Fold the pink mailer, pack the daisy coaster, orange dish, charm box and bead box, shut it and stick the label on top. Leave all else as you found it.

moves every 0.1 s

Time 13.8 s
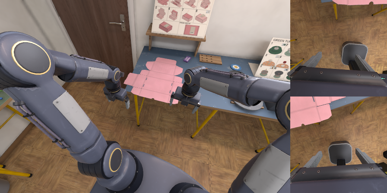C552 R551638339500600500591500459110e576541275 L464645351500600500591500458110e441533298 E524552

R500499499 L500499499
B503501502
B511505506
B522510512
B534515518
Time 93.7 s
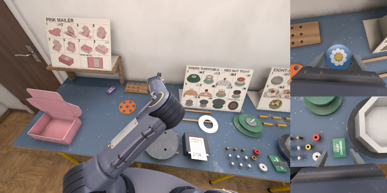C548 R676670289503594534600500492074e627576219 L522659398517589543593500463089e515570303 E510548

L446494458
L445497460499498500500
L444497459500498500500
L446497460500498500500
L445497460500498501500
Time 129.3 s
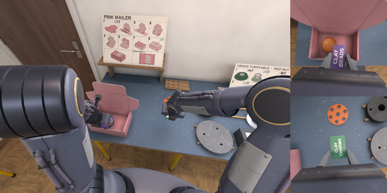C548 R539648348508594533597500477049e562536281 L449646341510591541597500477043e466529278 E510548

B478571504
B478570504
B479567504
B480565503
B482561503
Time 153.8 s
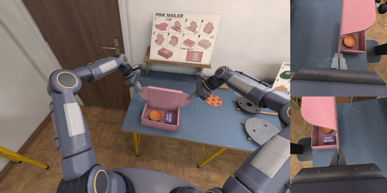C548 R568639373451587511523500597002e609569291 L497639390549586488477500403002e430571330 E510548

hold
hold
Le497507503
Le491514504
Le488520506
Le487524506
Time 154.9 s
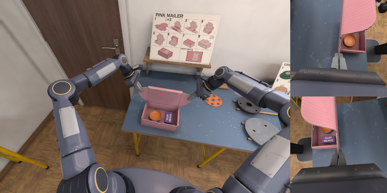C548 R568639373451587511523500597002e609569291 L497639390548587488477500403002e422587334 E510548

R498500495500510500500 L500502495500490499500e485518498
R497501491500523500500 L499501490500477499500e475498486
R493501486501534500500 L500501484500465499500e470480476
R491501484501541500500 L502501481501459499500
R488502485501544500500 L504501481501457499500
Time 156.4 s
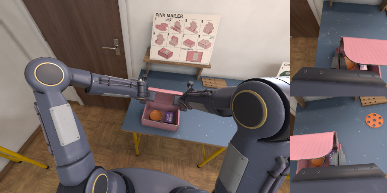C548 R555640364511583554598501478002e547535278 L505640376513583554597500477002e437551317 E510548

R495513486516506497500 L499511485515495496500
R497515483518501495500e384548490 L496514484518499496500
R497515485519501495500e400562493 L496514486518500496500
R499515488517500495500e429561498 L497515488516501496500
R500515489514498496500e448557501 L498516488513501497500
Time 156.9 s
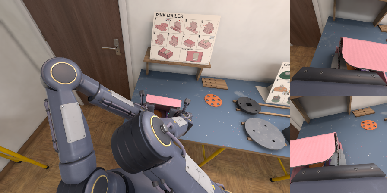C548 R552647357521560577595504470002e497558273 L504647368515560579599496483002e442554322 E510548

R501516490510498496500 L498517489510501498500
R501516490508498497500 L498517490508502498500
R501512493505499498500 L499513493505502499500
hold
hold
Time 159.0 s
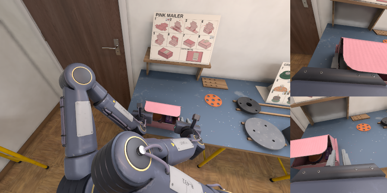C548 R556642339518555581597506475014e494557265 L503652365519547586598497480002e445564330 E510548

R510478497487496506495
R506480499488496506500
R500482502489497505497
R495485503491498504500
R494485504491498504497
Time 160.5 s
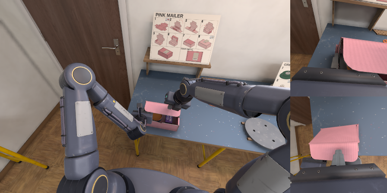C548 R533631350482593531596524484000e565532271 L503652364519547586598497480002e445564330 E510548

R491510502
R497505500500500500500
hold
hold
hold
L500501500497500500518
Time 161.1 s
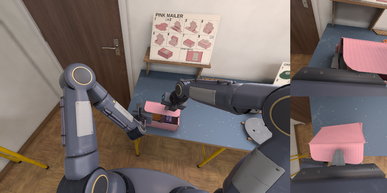C548 R531634351482594530596524484000e563533274 L503652365519547586598497480002e445565331 E510548

hold
hold
hold
L501498500
R500501498
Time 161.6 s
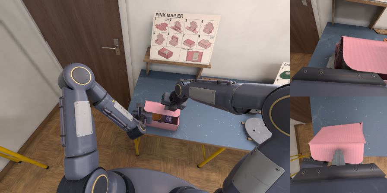C548 R531634351482594530596524484000e563533274 L503653365519549585598497480020e444564330 E510548

L500496496
L498491488
L496485479
L494482471
L484482477500500500495
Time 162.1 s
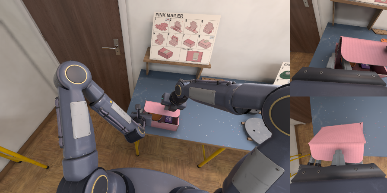C548 R531634351481594530596524484000e563533274 L501648357519549585598496480020e444559326 E510548

L467484493
L455493517499498511500
L454507540497495531500
L457516552492494546495
L461520548484496549500
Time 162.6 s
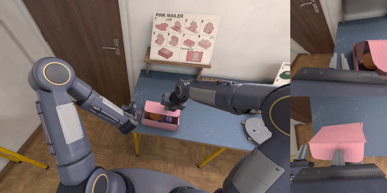C548 R531634351481594530596524484000e563533274 L482647369496555583594531484010e439551318 E510548

L464520537476499546497e534500508
L471518527471503539500e539498505
L479516521468505532497e534503508
L488514516466509524500
L494514511464511517500
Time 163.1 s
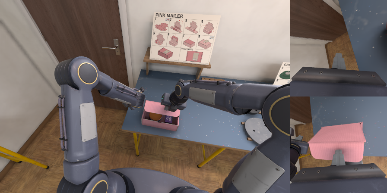C548 R531634351481594530596524484000e563533274 L468657384457574552557567452000e453553322 E510548

L503512509463515510500
L513510510462521504500
L523507511463526497500e488532523
L534502515466533489500
L545496519470538481500
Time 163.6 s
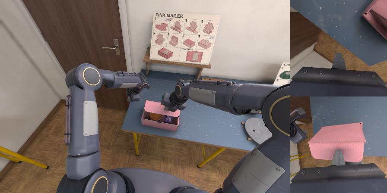C548 R531634351481594530596524484000e563533273 L474661389464592516529528408000e449567332 E510548

L552488525479542475500
L558488525487539475500
L565504516495524484500
L574521503
L575526490
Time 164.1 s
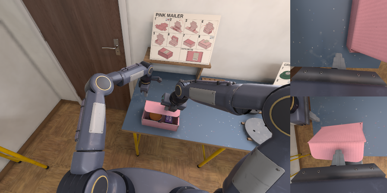C548 R531634351482594530596524484000e563533273 L508662398501600498477499403000e459584340 E510548

L570521481e549521501
L563515475e541516497
L554511473
L539507475
L524504479
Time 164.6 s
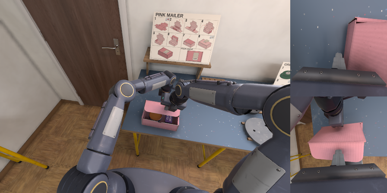C548 R530634351481594530596524484000e563533273 L537670387500600499477499403000e478591339 E510548

L510502488
hold
hold
R498513491505500499500 L499500499
R496526483510501497500 L498501499501501500500
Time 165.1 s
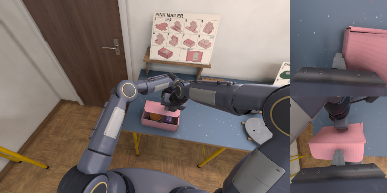C548 R531634351482593530596524484000e562533273 L540670384500600499477499403000e480590339 E510548

R497530485516501494500 L498503499
R499525496520501493500 L498504500
R500524502521501493500 L499508500
R500524504519501493500 L499511499
R500523503516501494500 L499515498
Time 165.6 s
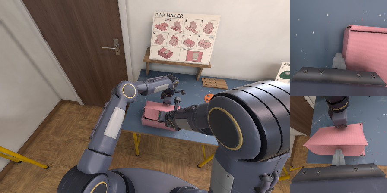C548 R530649347492580560598518490000e535535273 L540674385500600500476500403000e480592339 E510548

R500521501512502496500 L500518498
R500516498507501498500 L500519498
R500512497 L500519498
R500507499 L500515498
R500504500 L500514498
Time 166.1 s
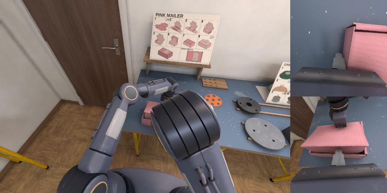C548 R530657346496573568598515491000e517544277 L540679385500600499477499403000e481596340 E510548

hold
hold
hold
hold
R498492493
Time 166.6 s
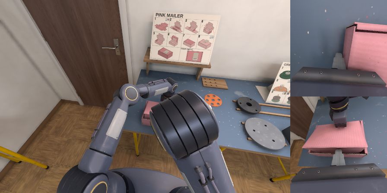C548 R530658346496573568598515491000e517544277 L540680385500600499477499403000e482596340 E510548

R497484485
R498474487
R502470495499500500500
R505479507493500502500
R508494516487499505500
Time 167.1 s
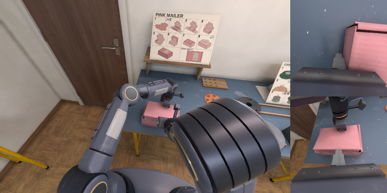C548 R530647343495575566598515490000e527535266 L540681385500600499476499403000e481596340 E510548

R511501522483499506500 L500504499501500500500
R513501522483499506500
R511500519485499505500
R507508509491499504500
R501518499 L500502499
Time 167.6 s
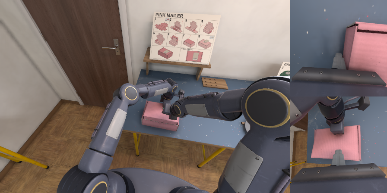C548 R535648353486588545597522487000e559535280 L539681385500600500476500403000e481596340 E510548

R498523493 L500496499
R498520494500500500500 L500488499
R499515496 L500478501
R500514497 L500472504
R500512498 L496465507
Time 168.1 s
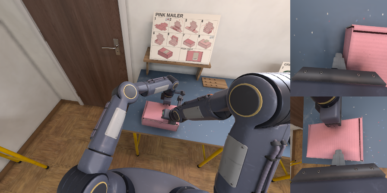C548 R534658351485588544597522487000e555539286 L540674385500600500476500403000e481592339 E510548

R500510498 L492461508
R500506498 L485456508
R500504499 L481460506e484483499
L485474503
R499501499
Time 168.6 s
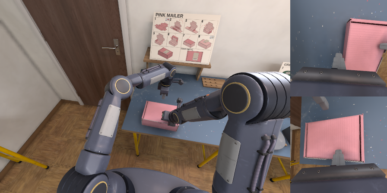C548 R535661350486589544597522487000e555541289 L533655389500600500476500403000e475583338 E510548

hold
hold
R502488497 L492486499500500497500
R507475495500500500530 L484473498499500494500
R517467490 L471466493498500491500
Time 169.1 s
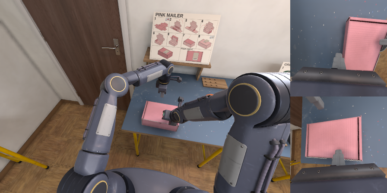C548 R536657349486589544597522487000e557538284 L530650389504600499477500403000e469579337 E510548

R527469486 L463471486497500490500
R535475483 L456477481497500489500
R538480481 L456483477497500489500
R540483479 L461488478498500491500
R539484480 L470492483498500493500
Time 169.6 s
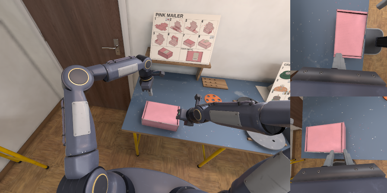C548 R553644341486588544597522487030e576533266 L510639380522597495477501403000e441567331 E510548

R535487483 L483495490
R526490487 L494498496
R515495492
hold
R500499499
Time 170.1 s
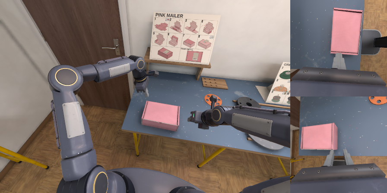C548 R564640336486589544597522487030e583533255 L505638378525597494476500403000e435565329 E510548

hold
B499499499
B494493496
B485482489
B475470482
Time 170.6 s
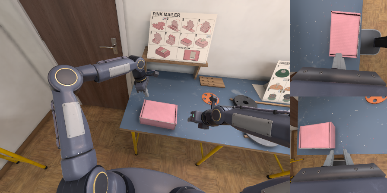C548 R565640335486589544597522487030e582532256 L506639378525596493476500403000e434565328 E510548

B467460476
B464456474
B465457475
B470464479
B479475484
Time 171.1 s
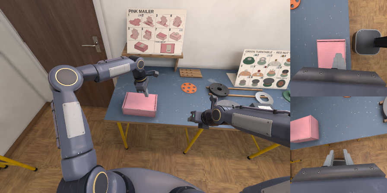C548 R564640336485588544597522487030e580533258 L505638379525597494476500403000e433566330 E510548

B490488492
hold
hold
hold
hold
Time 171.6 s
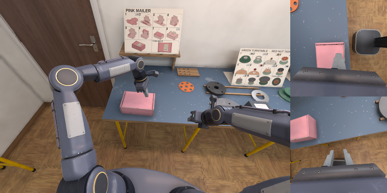C548 R564640336486589544597522487030e583533255 L505639378525597494476500403000e436566329 E510548

hold
hold
hold
E494500
E473500
E442500
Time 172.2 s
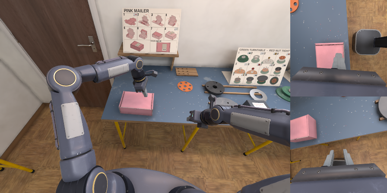C548 R563640336485589544597522488030e582533256 L504638378525597494477500403000e434565328 E509548

E413500
E398500
E405500
E433500
hold
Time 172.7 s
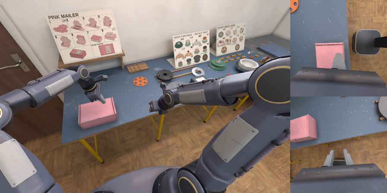C548 R510640353467589533592522532030e562533290 L438638364525597506523500403000e398565288 E483548

hold
hold
hold
hold
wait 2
R501499503501500500500
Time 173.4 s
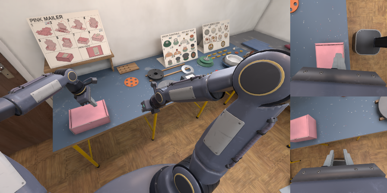C548 R503640353466589531590522537030e559533293 L431638360525597507528500404000e395565282 E480548

R505498514504500499500
R511496532510499498500
R519494552515498496500
R528492569520497494500
R539490581525496491500
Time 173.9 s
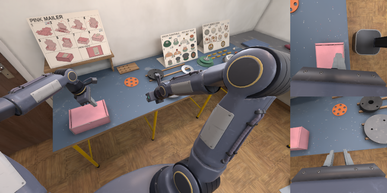C548 R512638377470581550590506544030e558534298 L431638361525597507528500404000e395565283 E480548

R552487591529494487500
R564485593531492483500
R575485591531489479500e511524536
R583488581531487476500e514527536
R588492568528484472500e517531535
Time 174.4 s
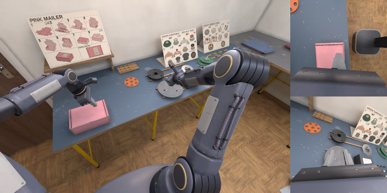C548 R547632421481555582573453549030e562544315 L431638360525597507528500404000e395565282 E480548

R589498552525483470500e522534532
R587506536521481469500e527537527
R582515518516480469500e530538522
R576522503511480471500e532538516
R569528491507481473500e532537510
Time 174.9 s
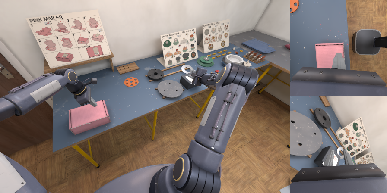C548 R589639433475541588519413546030e576562327 L431638360525597507528500404000e394565282 E480548

R560530482503482477500e530534505
R551530477501484480500e527530502
R540525477499487485500e522524500
R528520480499491490500e516518499
R517512486499494494500e509511499
